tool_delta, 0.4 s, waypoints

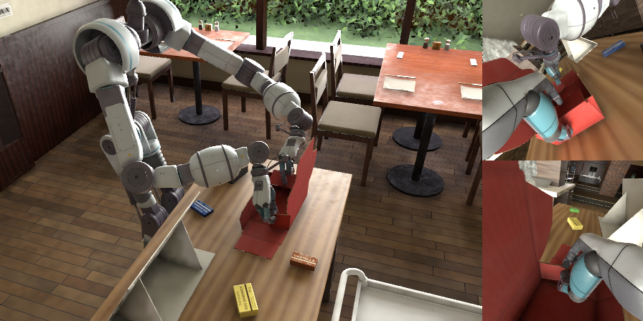R 107 1064 1236, 35 93 -12, -35 1 -94, 0, tips 24 50 132, 28 69 134, 9 56 79. L 179 1035 1460, 3 95 -32, 38 28 88, 36, tips 22 -21 153, 22 -99 155, 9 -54 84. Base. Camera 1111, -1 54 84, 100 1 0

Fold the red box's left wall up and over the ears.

R500501502500500501501t504517491i504482487m500500500 L500498504500500500482t500494500i501509499m500499499 B500500500
